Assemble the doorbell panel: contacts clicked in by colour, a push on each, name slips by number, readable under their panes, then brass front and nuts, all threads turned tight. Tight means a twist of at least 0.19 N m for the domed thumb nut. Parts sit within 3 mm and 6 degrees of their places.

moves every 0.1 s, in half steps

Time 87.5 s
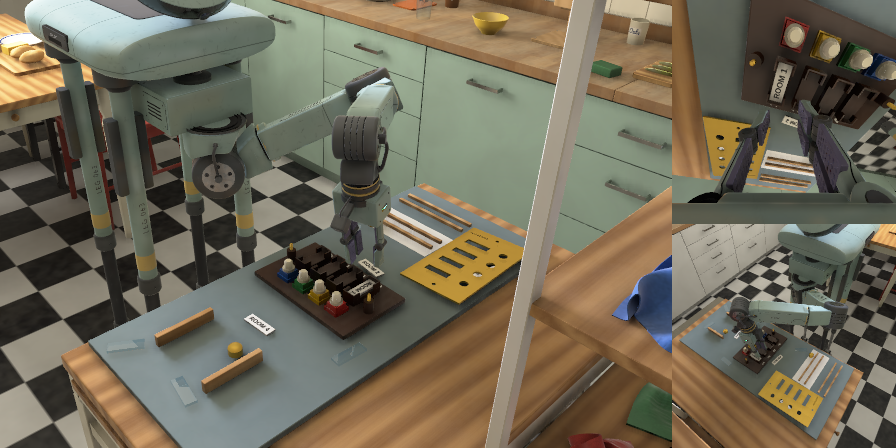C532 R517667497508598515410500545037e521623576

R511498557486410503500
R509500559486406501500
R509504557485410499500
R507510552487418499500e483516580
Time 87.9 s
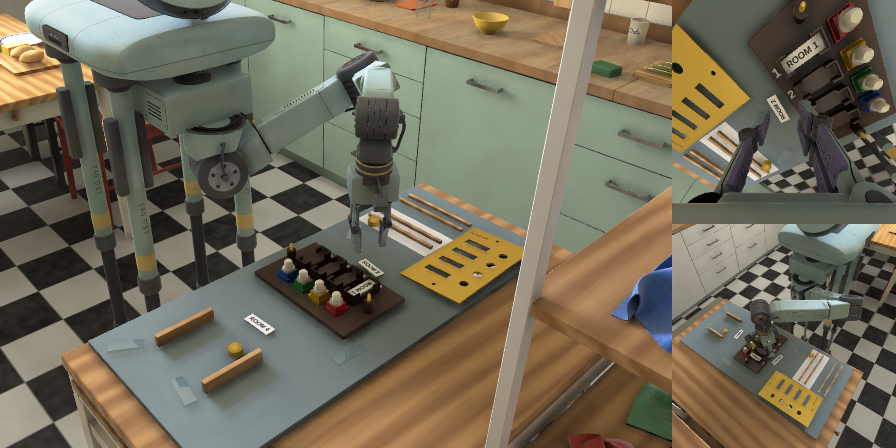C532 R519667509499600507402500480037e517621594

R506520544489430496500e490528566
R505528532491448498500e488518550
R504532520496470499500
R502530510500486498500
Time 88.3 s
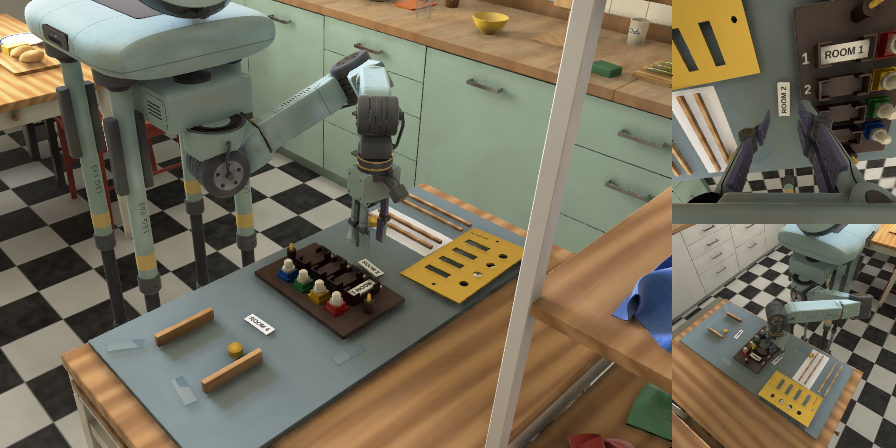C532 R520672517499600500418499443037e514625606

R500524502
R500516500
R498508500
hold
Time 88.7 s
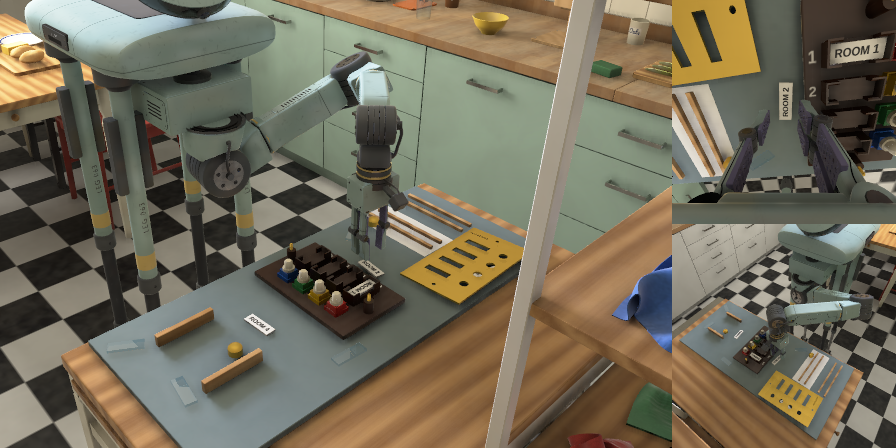C532 R520676517500600500419500441037e514626606

R500500500
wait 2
R500506500500500500489
R498512500
R498520500
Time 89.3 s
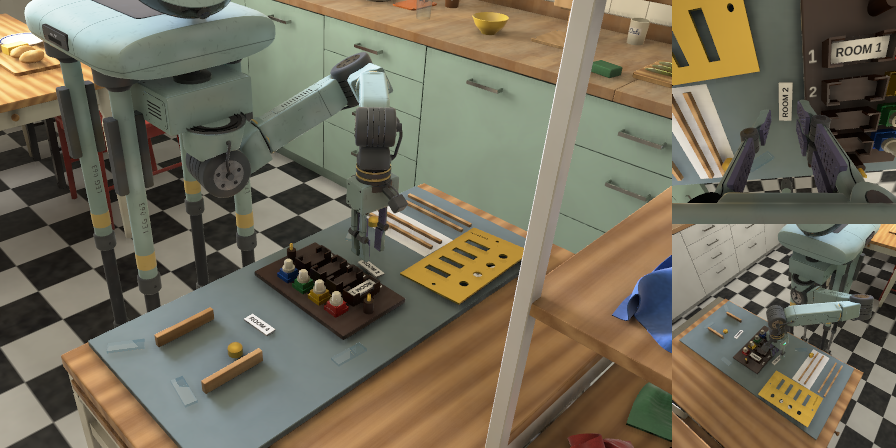C532 R520677517500600500419500442030e514626607

R498526502
R498532502
R498530500
R500524500
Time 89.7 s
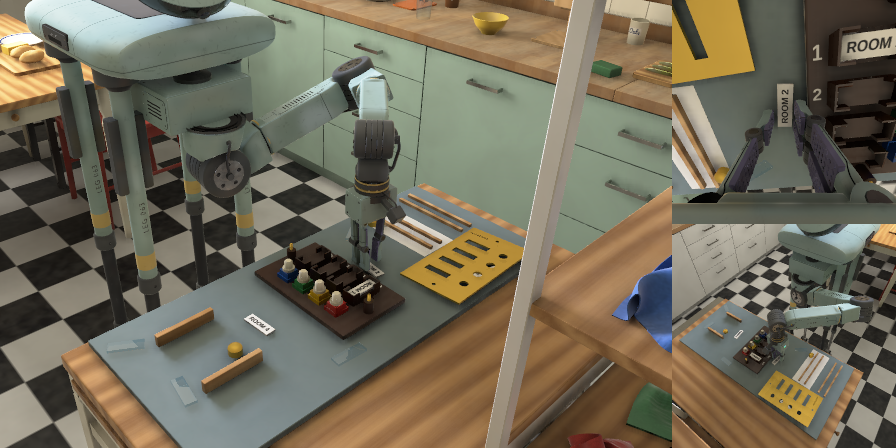C532 R519684517500600500419500442026e515629607

R500516500
hold
hold
R500500500500500500484
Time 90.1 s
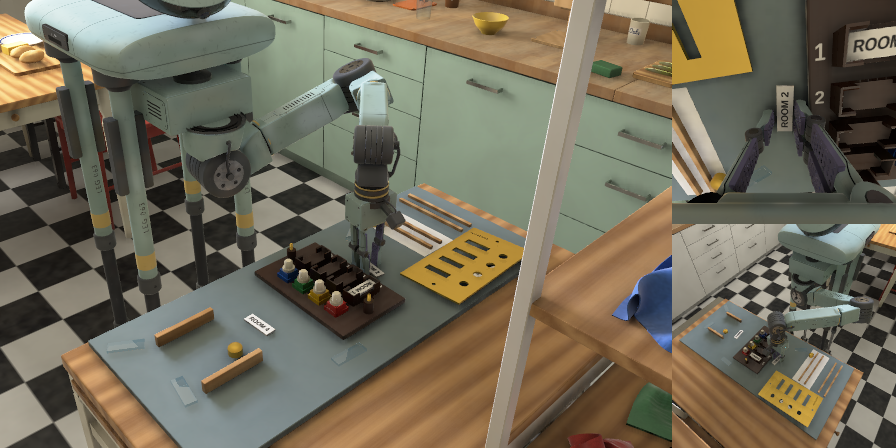C532 R519686517500600500419500442026e515629607

hold
hold
hold
hold
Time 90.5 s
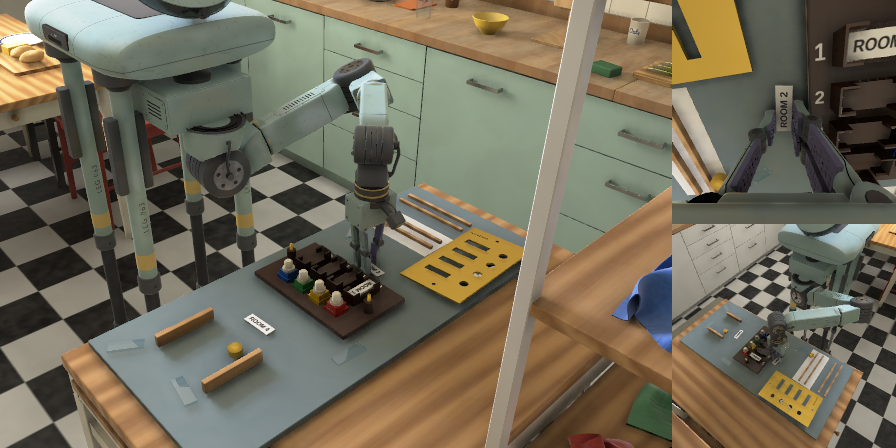C532 R519686517500600500419500442020e515629607

hold
hold
hold
R500486500
R500468500
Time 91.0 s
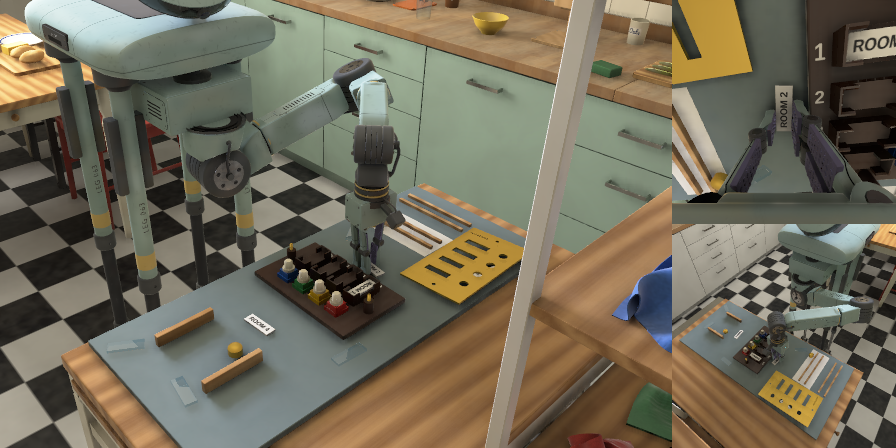C532 R519685517500600500419500442019e515629607

R500446498500506502500
R496434493502514502500
R493434485505532503500
R487442476509550504500
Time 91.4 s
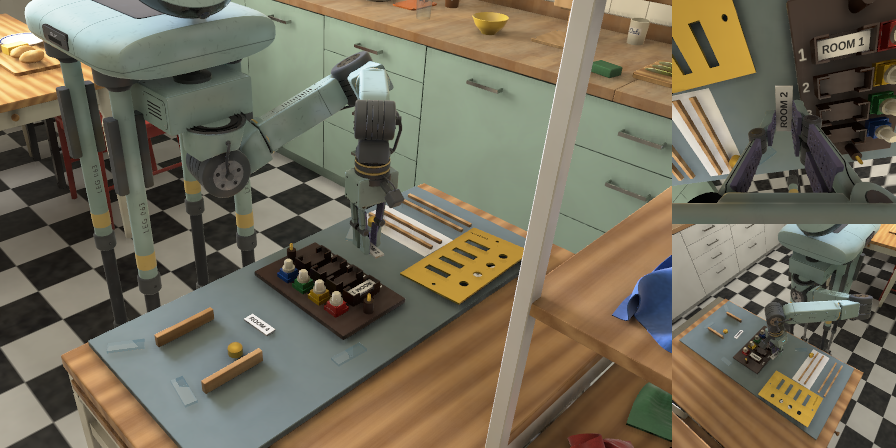C532 R519672516499600501412500452019e515625604

R483464469511566504500
R480484464515580503500
R476496458516590500500
R476500456516594498500
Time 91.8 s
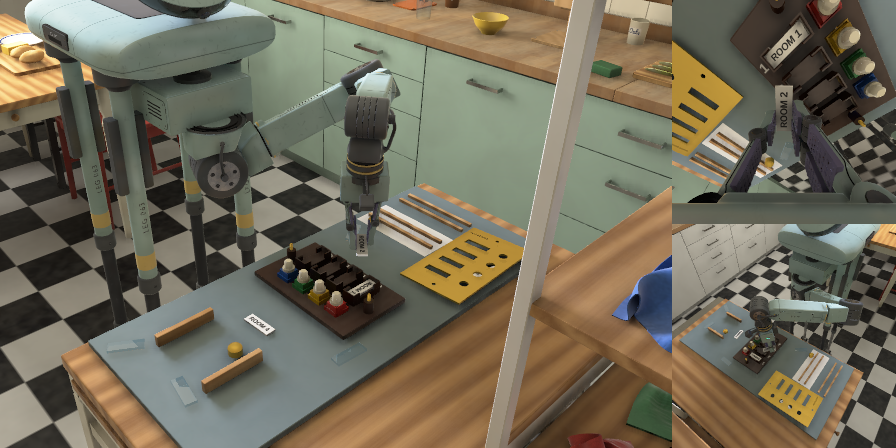C532 R514667508501599512400500507019e520625589

R475504460513588495500
R476508466511582494500
R479512472509568494500e498488462
R485516479507552496500e491478477
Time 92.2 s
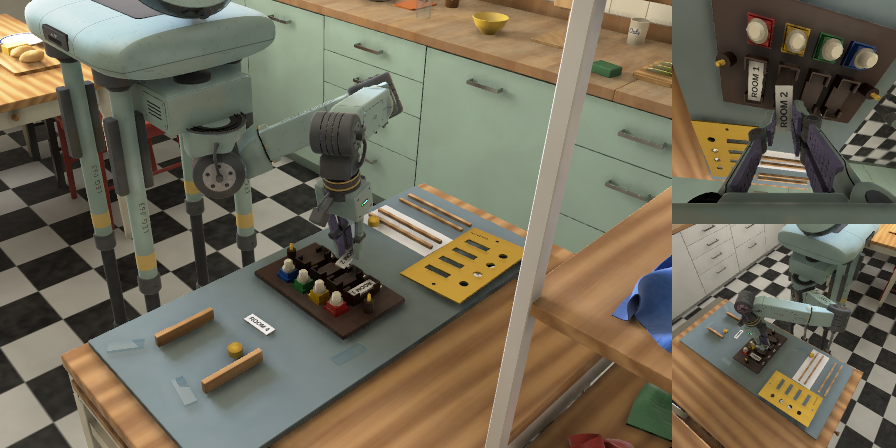C532 R510668501514598517422500562019e523625576

R491518488503532497500
R497518495500514498500
R500516498500504500500
R500510500
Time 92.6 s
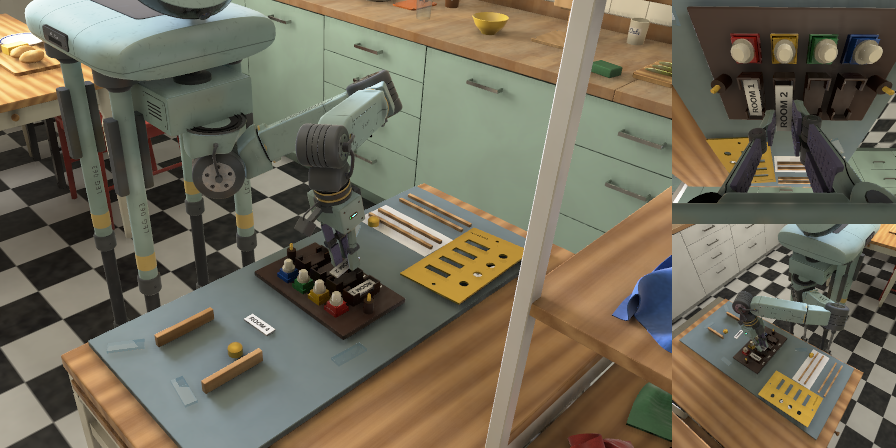C532 R508672499518597516432500573019e522625575

hold
hold
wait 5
R500502500
R500506500
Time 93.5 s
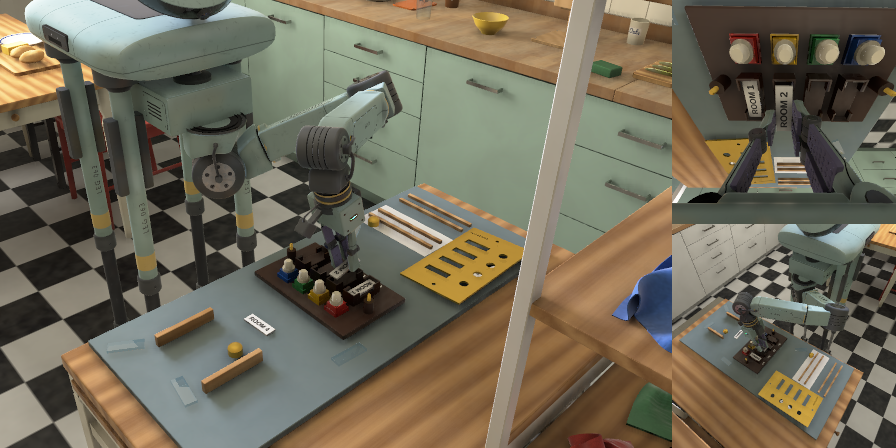C532 R508673499517597516432500573019e523625575

R500510500
R500514500
R500514500
R500514500
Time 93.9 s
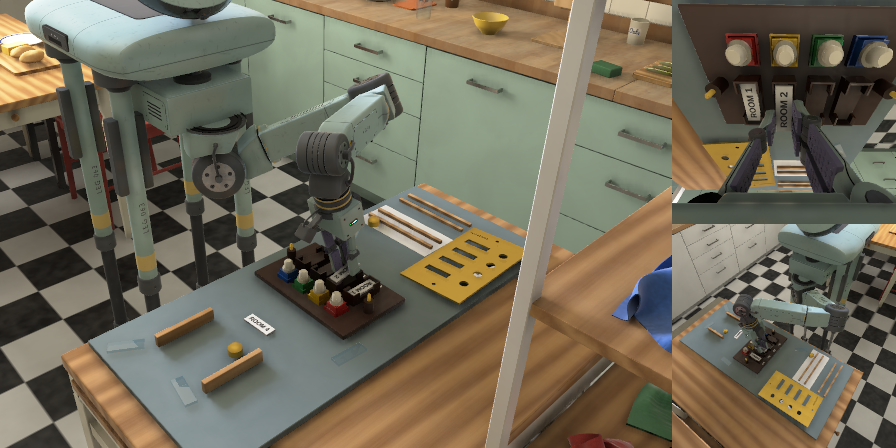C532 R508675499518597516432500573019e523626575

R500512500
R500508500
hold
hold
hold
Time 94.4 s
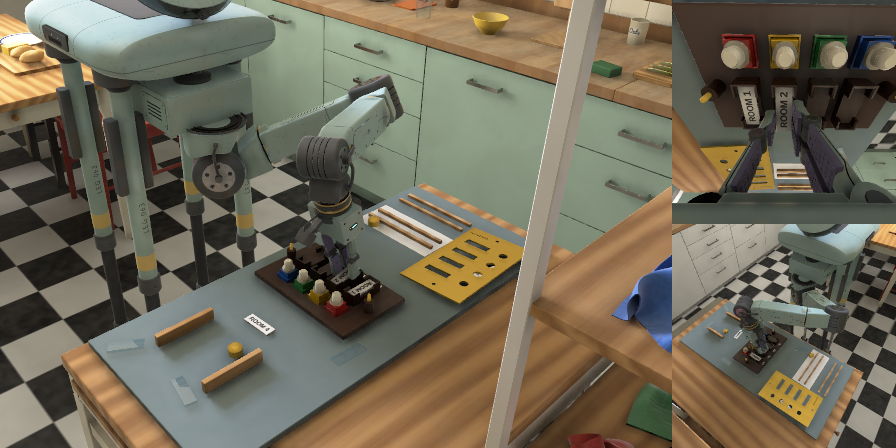C532 R508677499517597516432500573019e523627575

R500500500500500500510
R500500500500500500507
hold
hold
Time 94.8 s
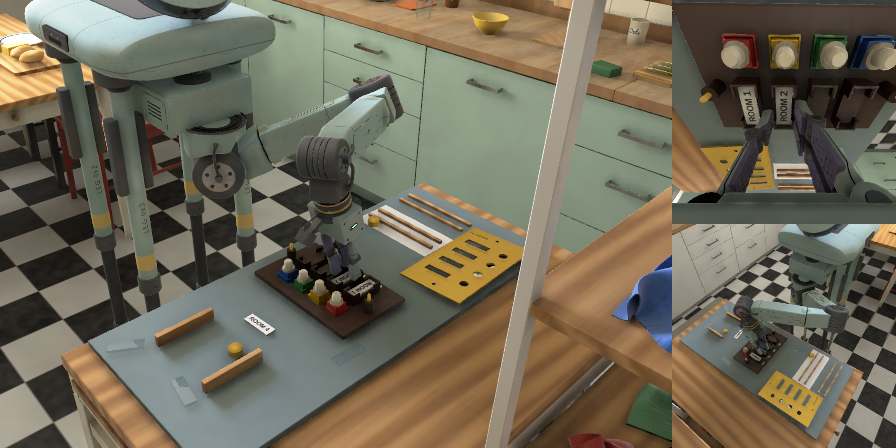C532 R508677499517597516432500573027e523627575

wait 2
R500494500
R500484498
R495472497500496500500
R490466494498490500510
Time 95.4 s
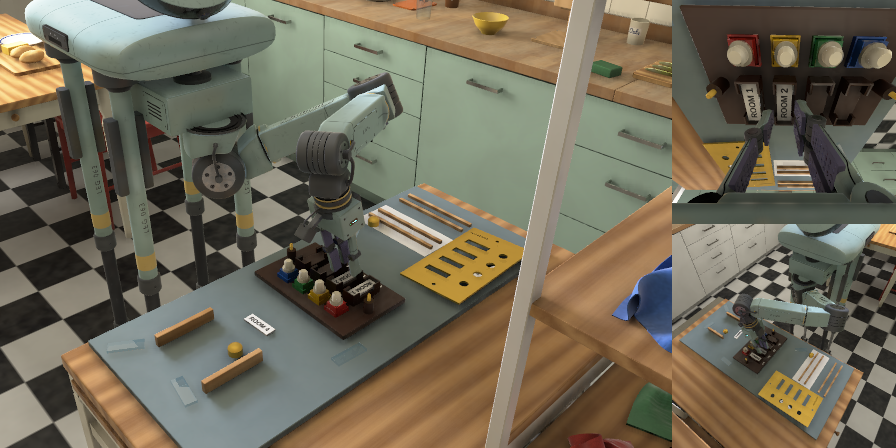C532 R508674499517597516431500572027e523625574

R479466486497474503500
R464468477495456505500
R449480466493440506500
R440488460491426504500e486472462
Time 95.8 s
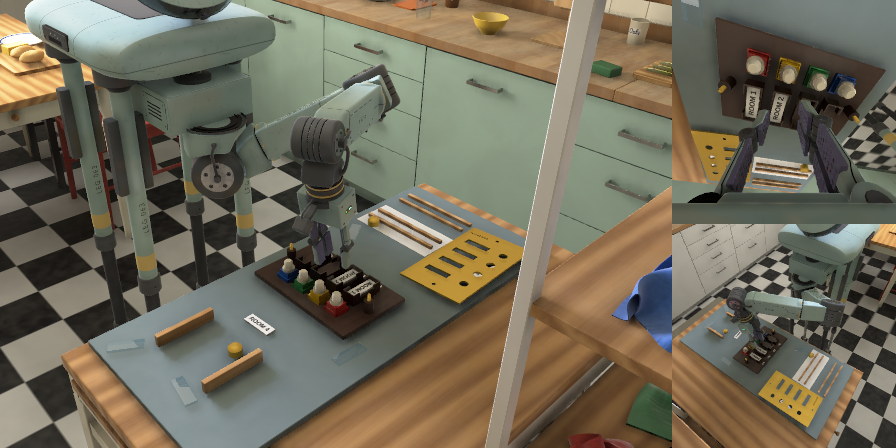C532 R501667494509598517413500549037e520620570

R431496456488416503500e495492460
R424500453486410503500e505514456
R422500452484408502500e508524453
R424502453485410499500e506522454
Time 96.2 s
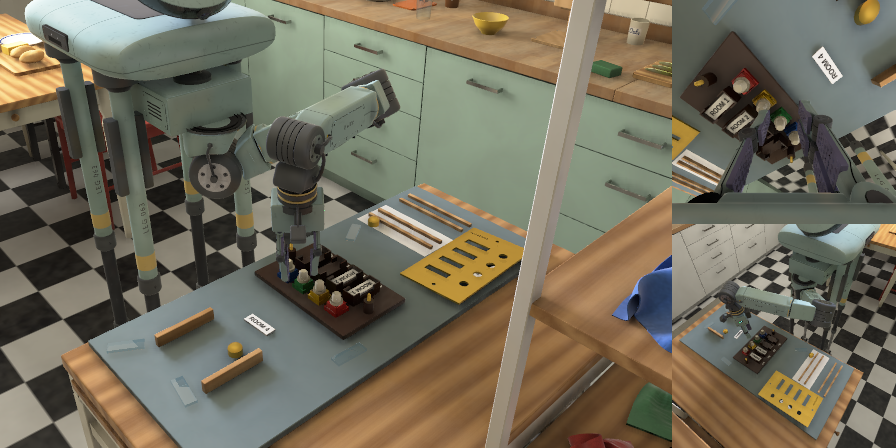C532 R485667484499599510401501486037e520620560

R429506456487414497500e500512453
R436514461489424496500e498514453
R448522468491440496500e499518457
R462528478493456497500e502526461
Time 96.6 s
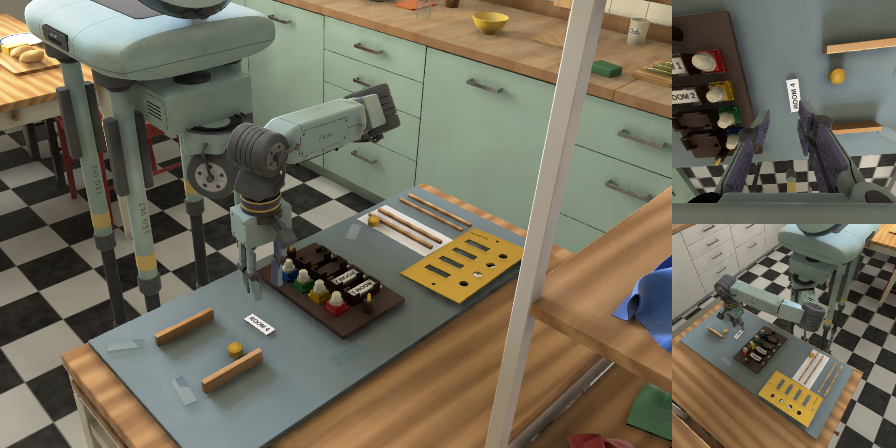C532 R472669476499600502423500437037e520623550

R479530486496472499500e505526474
R490530494498488498500e506518490
R498522498
R500514500
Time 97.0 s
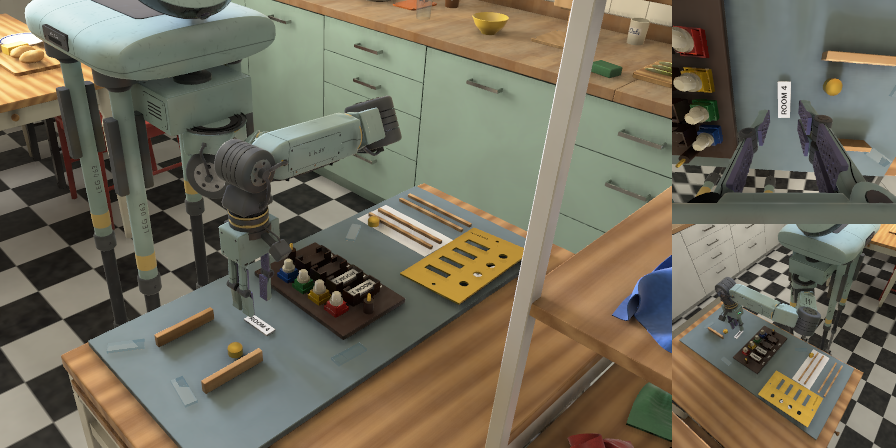C532 R469675474500600500431500427037e520627546

hold
R500502500
hold
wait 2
R500510502500500500492
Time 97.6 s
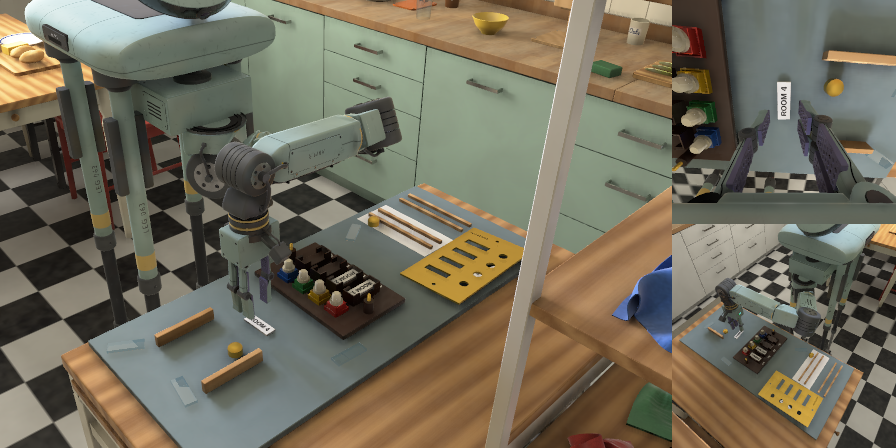C532 R469676474500600500431500427037e521627546

R500520502
R500532500
R500538500
R498536500
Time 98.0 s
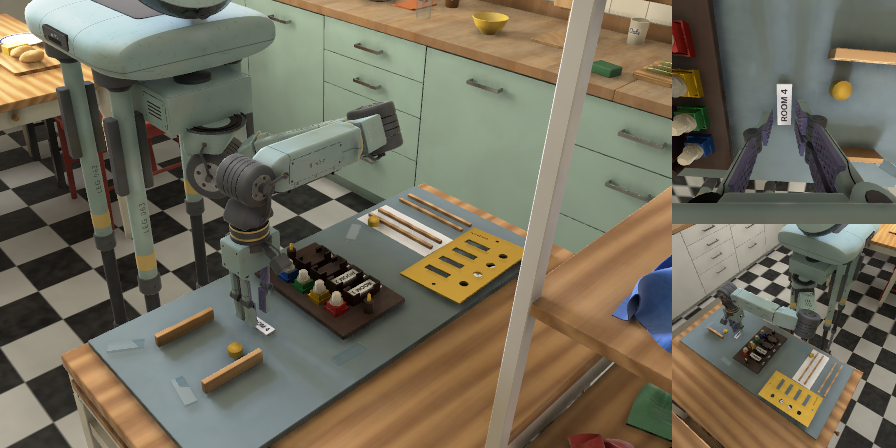C532 R469682474500600500431500427029e522630546

R500526500
R500512500
hold
hold
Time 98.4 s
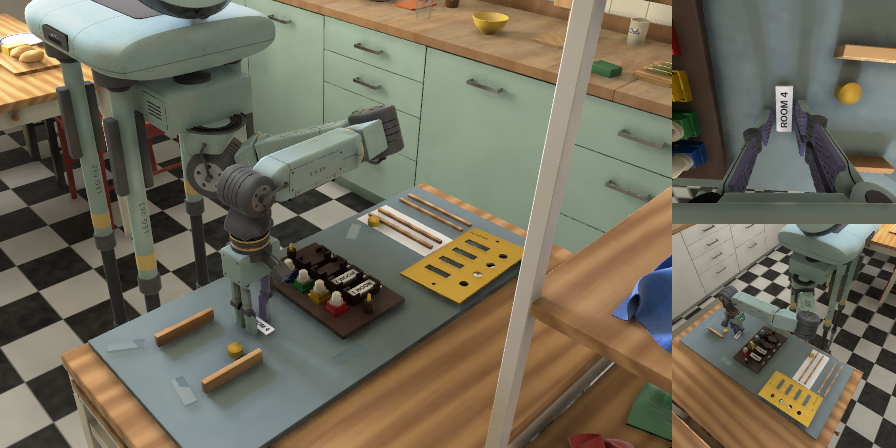C532 R469686474500600500431500427029e522631546

R500500500500500500481
hold
hold
hold
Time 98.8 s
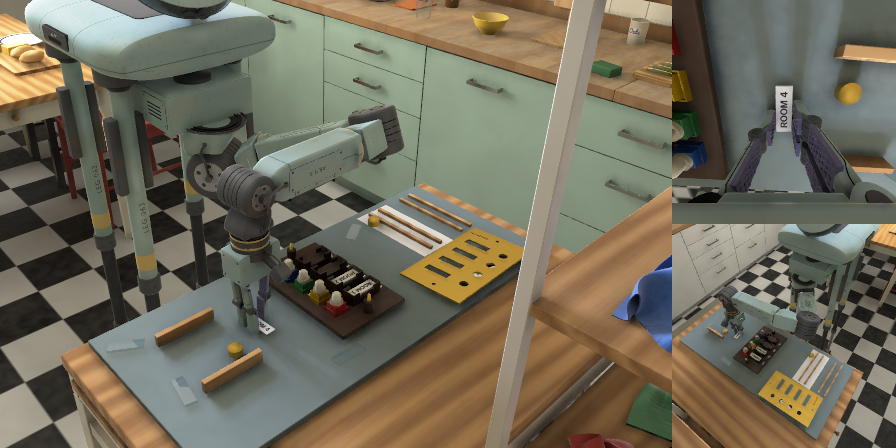C532 R469686474500600500431500427020e522631546

hold
hold
hold
hold
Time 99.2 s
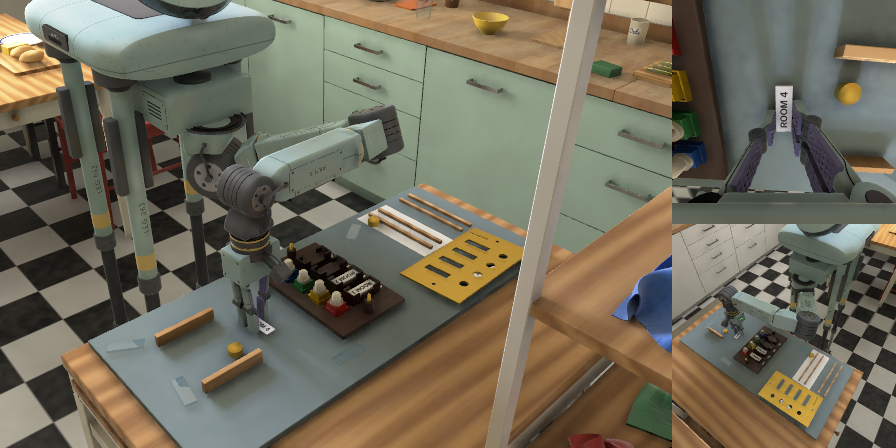C532 R469686474500600500431500427019e522631546

R500488500
R500470500500502502500
R503450503500506502500
R506436509502510502500
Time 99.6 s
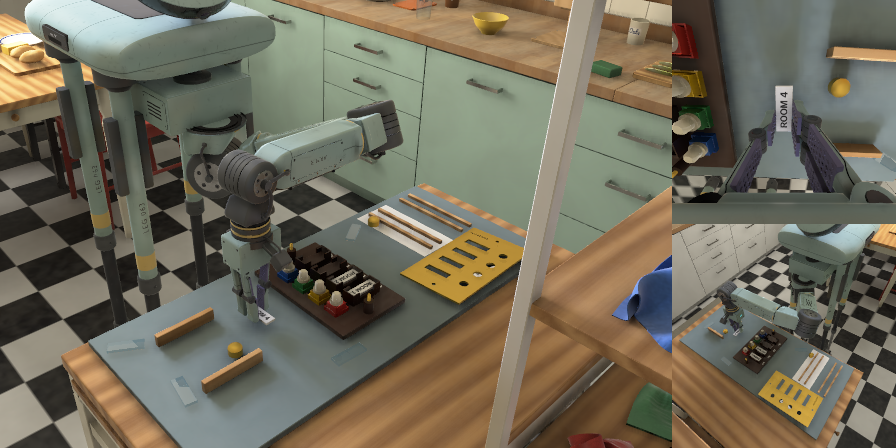C532 R469678474499600500429499429019e521629547

R515434523504526501500
R525440538507542503500
R534460552509560504500
R540480563511574506500e516518546
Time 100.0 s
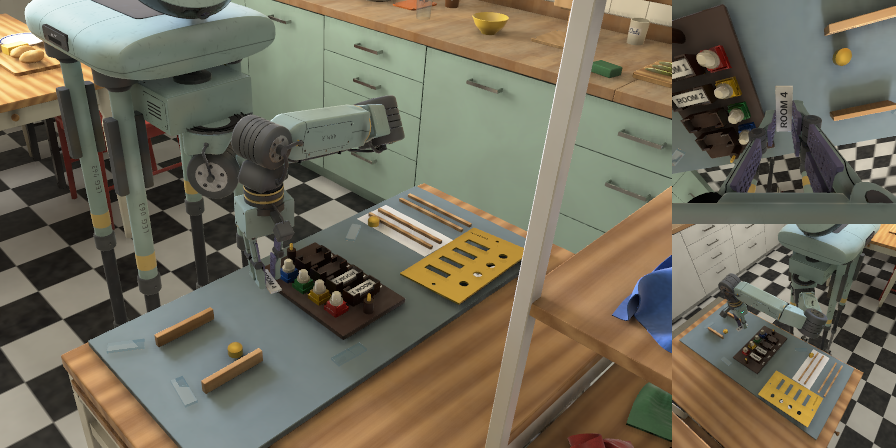C532 R475667483498600505409500458019e523629552

R547494576513586503500e511504561
R550500579515590501500e503486571
R551500583516594498500e496478575
R548502579516590497500e494480573
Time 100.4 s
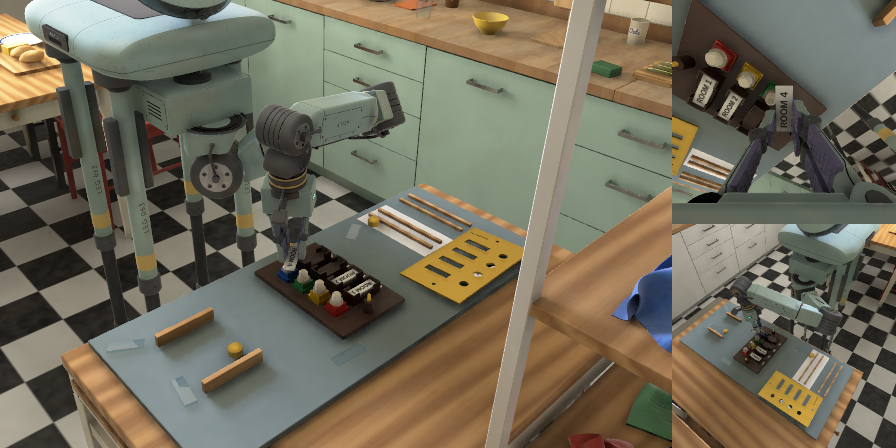C532 R485667500504599514403500523019e524628567

R543506573513584495500e491482570
R539508567513576495500e488484568
R531512555509560496500e489492560
R523516540507544496500e495504544
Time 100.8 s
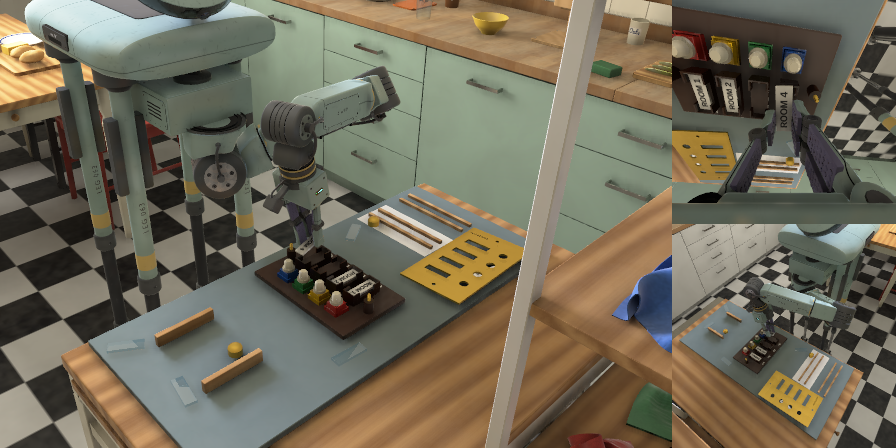C532 R492669513515598516426500567019e522625582

R513520522503526497500e497506525
R506520509502512498500e495496515
R501514504e492486510
R500508502e492486508
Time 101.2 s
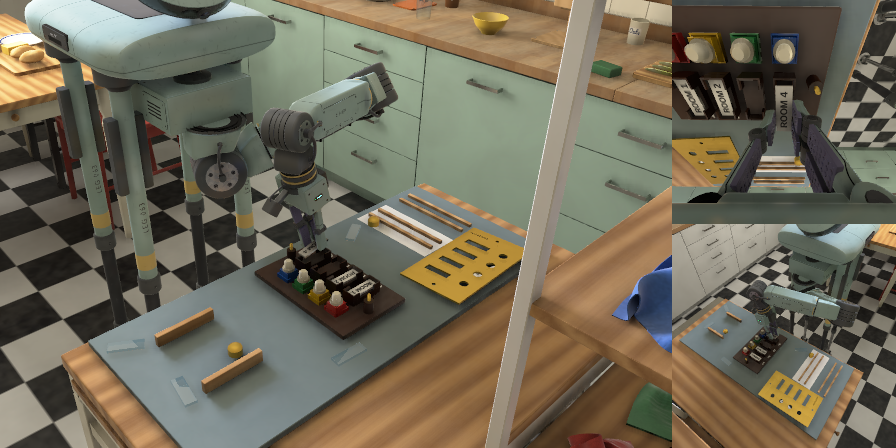C532 R493672515518597516432500573019e521625586

Re493490506
hold
hold
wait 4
R500502500
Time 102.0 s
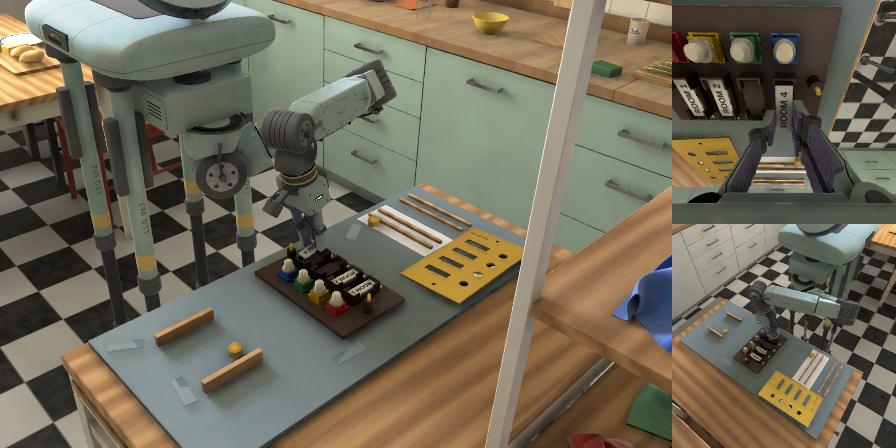C532 R494672515518597516432500573019e520623587

R500506500
R498510500
R498514500
R500516500
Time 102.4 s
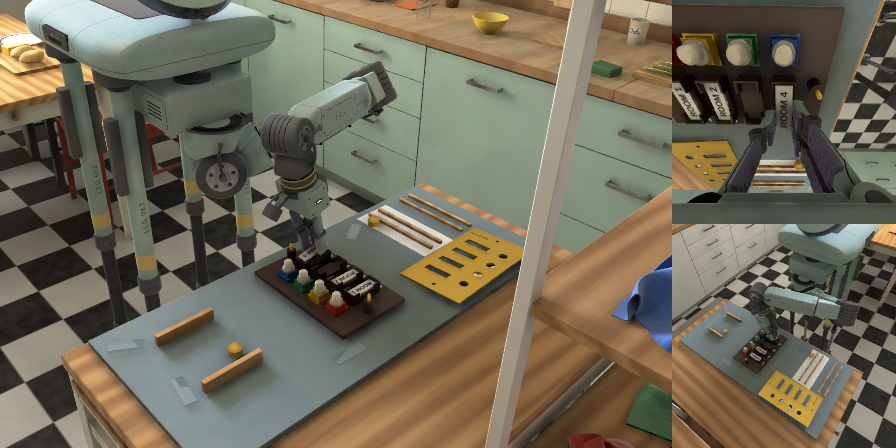C532 R493675515518597516432500573019e520624587

R500514500
R500510500
R500508500
hold
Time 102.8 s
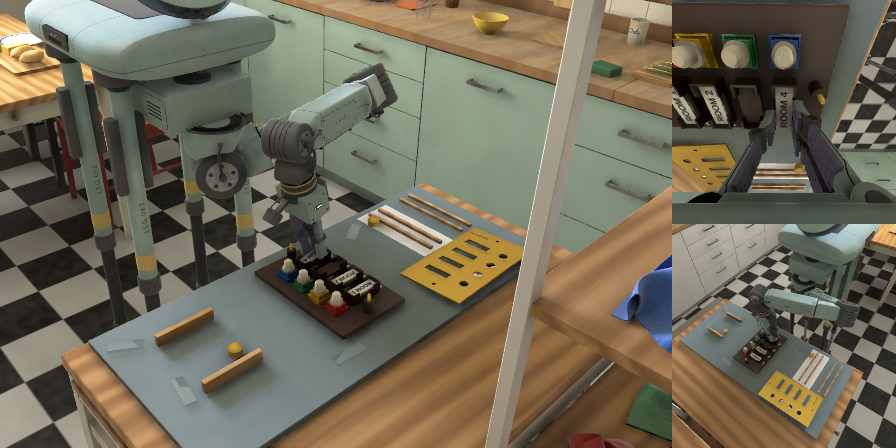C532 R493677515518597516432500573019e521625587

hold
R500500500500500500510
R500500500500500500507
hold
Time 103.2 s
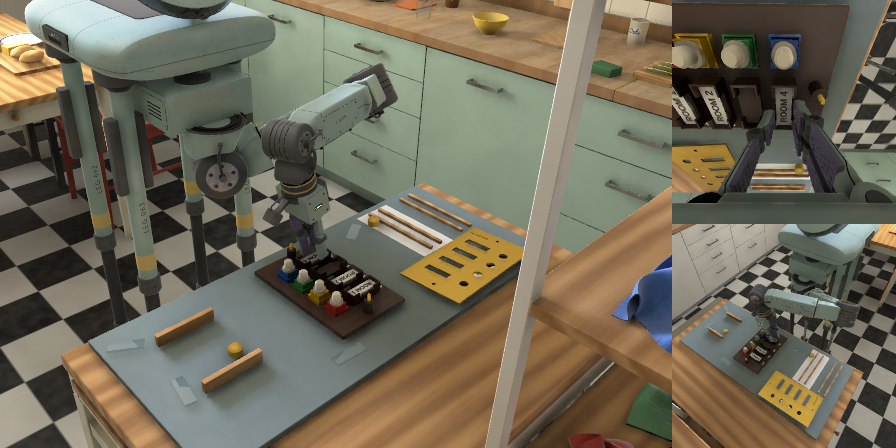C532 R493677515518597516432500573026e521625587

hold
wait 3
R502500498
R503500497
R503500497
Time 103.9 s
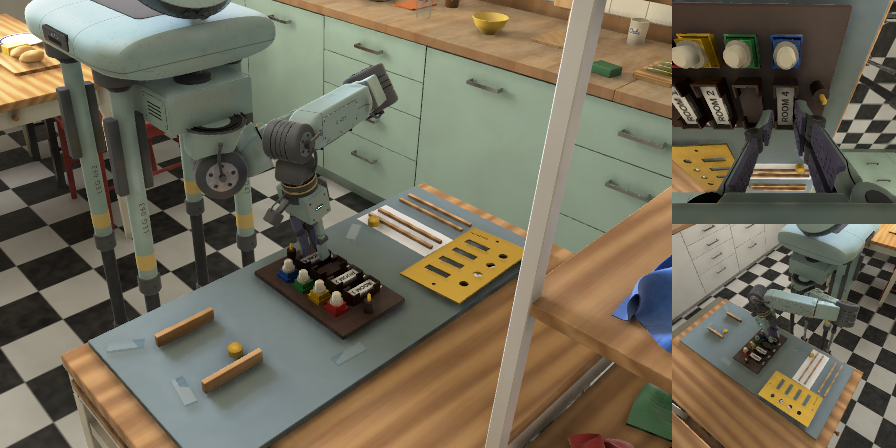C532 R494677515518597516432500573027e521625586

R502500498
R502500498
hold
hold
hold
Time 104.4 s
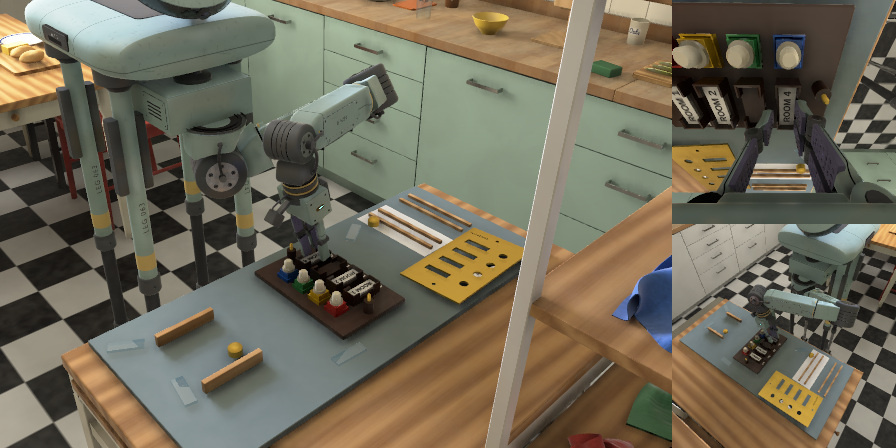C532 R494677514518597516432500573027e521625586

R500492500
R500484500
R506474501500496502500
R517466502500490502505
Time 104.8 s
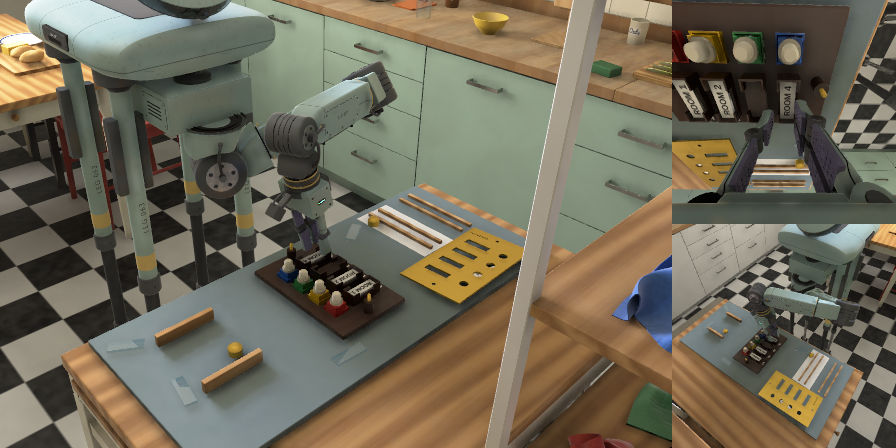C532 R495673515516597517430500572027e520624586

R542464503497474503500
R565470506493458504500
R593480512491442506500
R612490514489430506500
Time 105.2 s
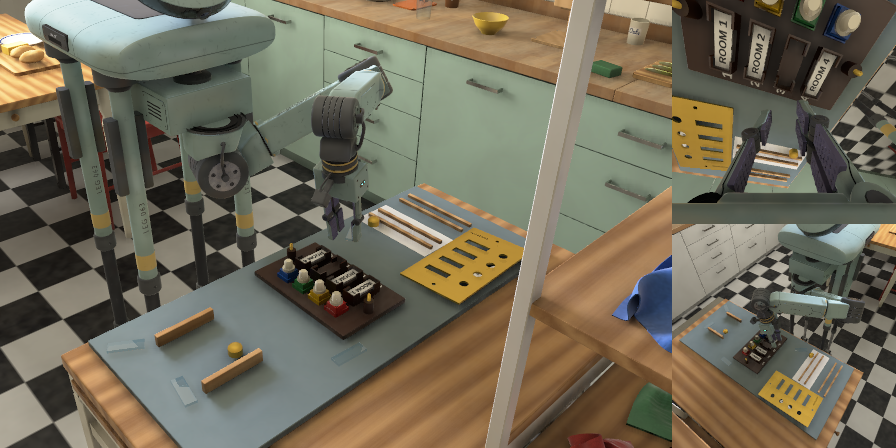C532 R511667516507599515410499544032e518624593

R629496517487418505500
R641498518484410502500
R641500518483408498500
R637502517485412495500
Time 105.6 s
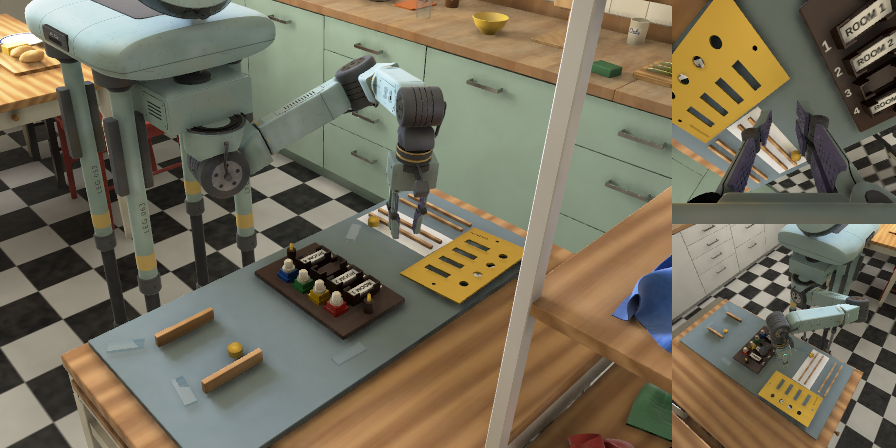C532 R540667520498600505402499480032e517626601

R626508515486418493500
R612518514488428490500
R587528512490442490500
R563536507494458491500
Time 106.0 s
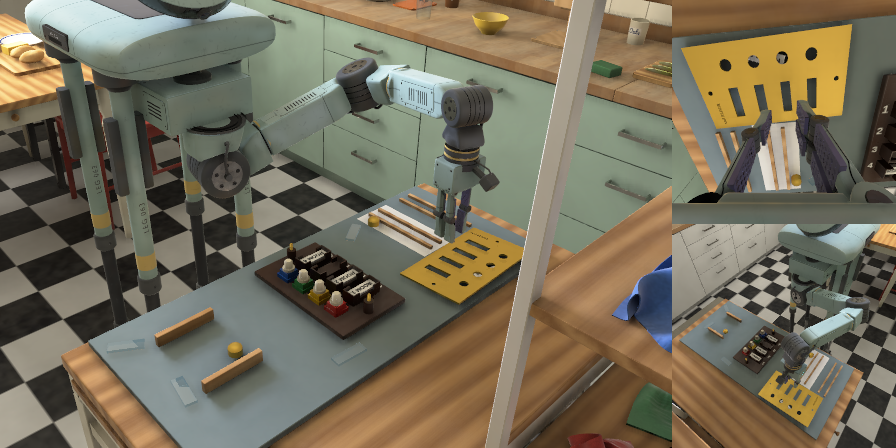C532 R562671524501600497423499436032e517628602

R537540502497474495500
R516540498
R504532499500498498500
R500520500
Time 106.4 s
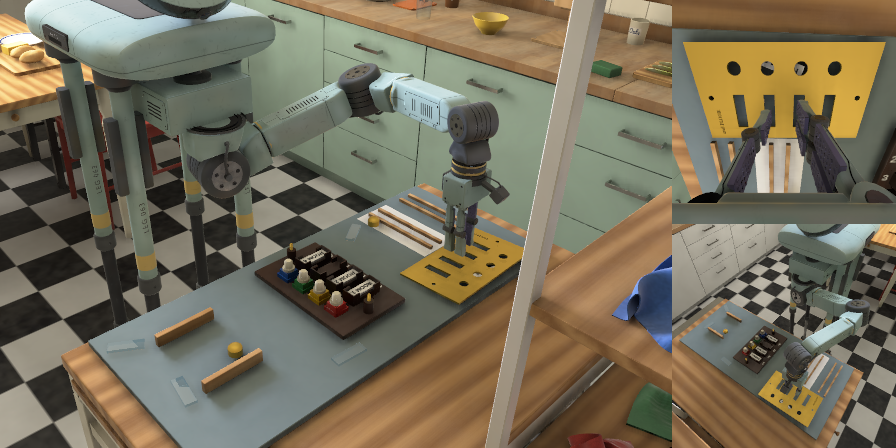C532 R565678524503600497429500430032e518631602

hold
R500502498
hold
hold
R500500500
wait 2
R500504500
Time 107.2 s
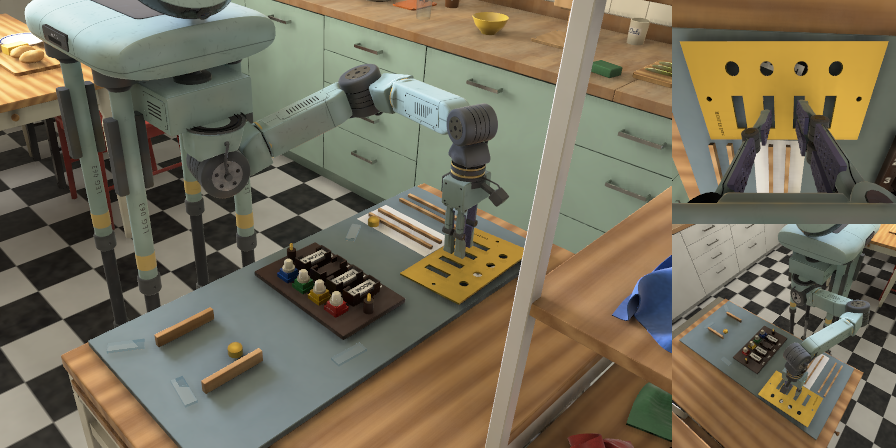C532 R565679524503600497428500430032e518631603

R500508500
R498514502498498500500
R498518502
R500520502500500500500
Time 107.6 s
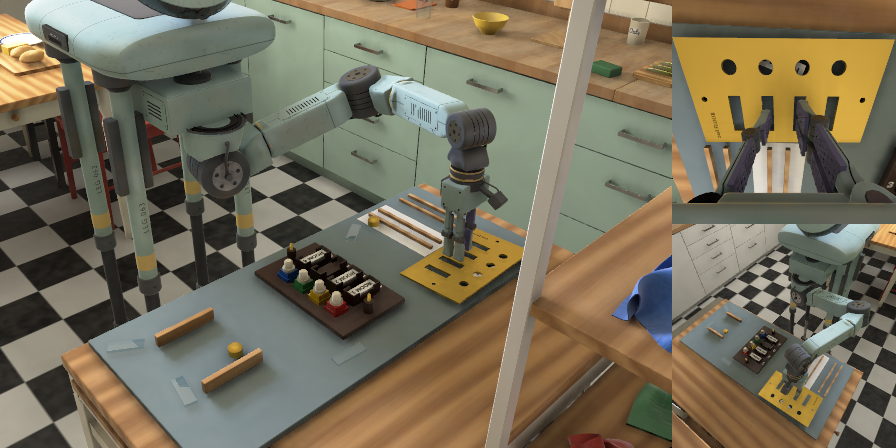C532 R565682524503600496429499429032e518633604

R500520500
R500516498
R500510500
R500504500
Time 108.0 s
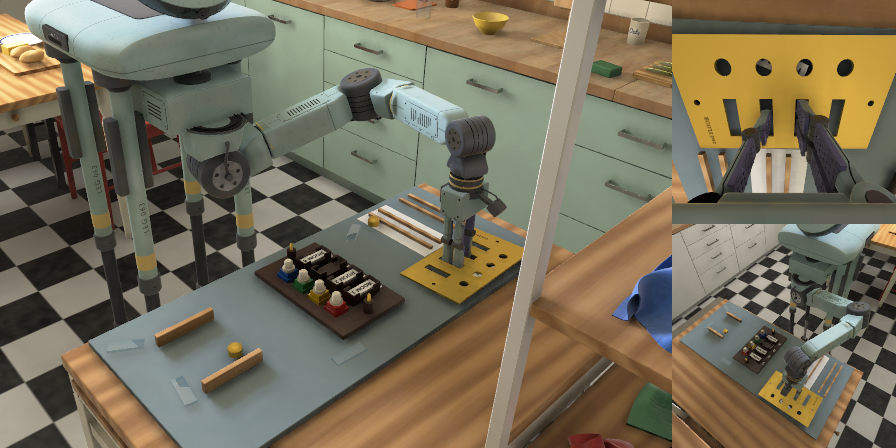C532 R565685524503600496429499430032e519634604

hold
R500500500500500500469
hold
hold
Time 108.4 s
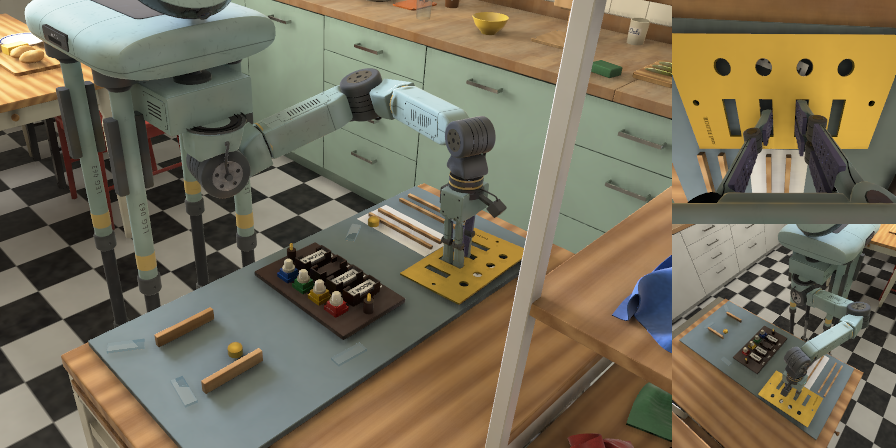C532 R565685524503600496429499430028e519634604

hold
hold
hold
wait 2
R500494500
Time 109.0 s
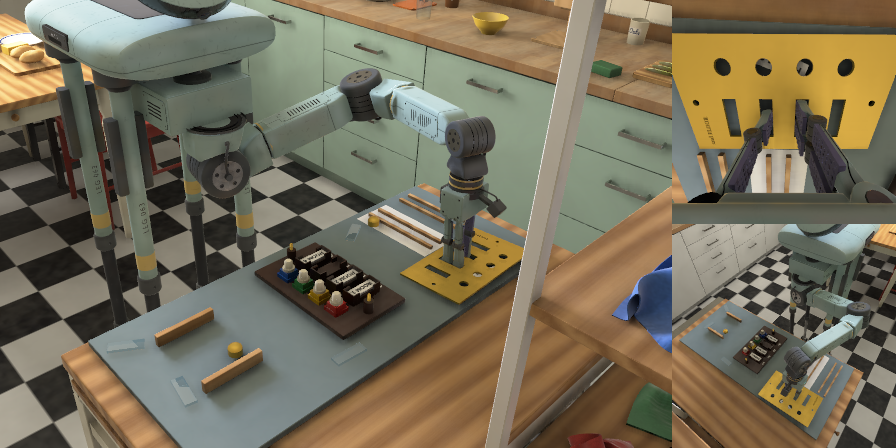C532 R565685524503600496429499430028e519634604

R500488500
R500478500
R498468500
R494466510
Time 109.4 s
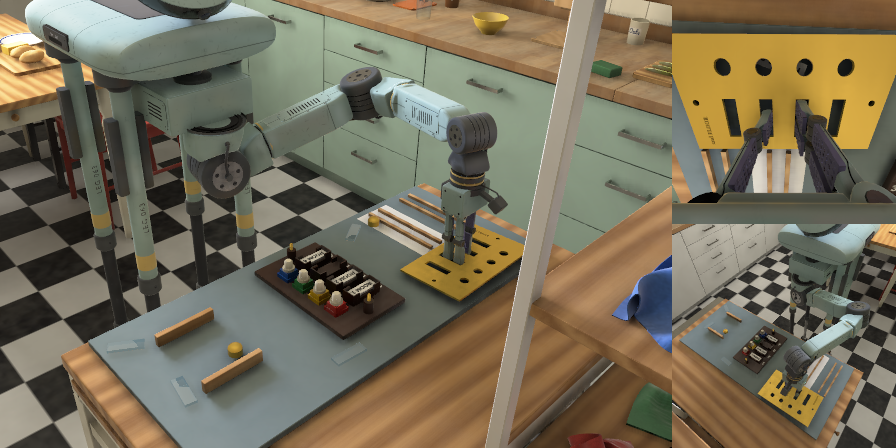C532 R565682524502600497429499430028e519633603

R486466521
R476474538500500500500
R466484551502500502500
R460492562
